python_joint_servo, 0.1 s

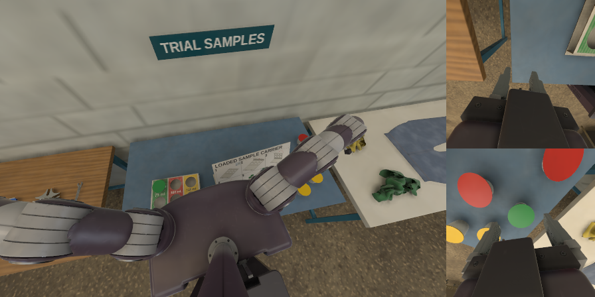R joints 72 76 5 55 1 43 -110, 223 -693 119, 1 0 -100, 60 -80 1, 94. L joints 67 40 35 100 1 5 -83, 185 486 126, 0 0 -100, -26 -97 0, 42. Torso joints 945. Base. Camera 3 -20 922, 46 -14 -88, -30 -95 0
right.servo_j([1.262, 1.335, 0.082, 0.966, 0.011, 0.752, -1.916])
right.gripper.move(0.094)
left.servo_j([1.177, 0.705, 0.605, 1.744, 0.011, 0.091, -1.451])
left.gripper.move(0.042)
torso.move(0.945)
base.move(0.000, 0.000, 0.000)

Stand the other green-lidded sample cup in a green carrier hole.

right.servo_j([1.283, 1.351, 0.072, 0.943, 0.010, 0.768, -1.935])
left.servo_j([1.178, 0.704, 0.606, 1.745, 0.011, 0.090, -1.451])
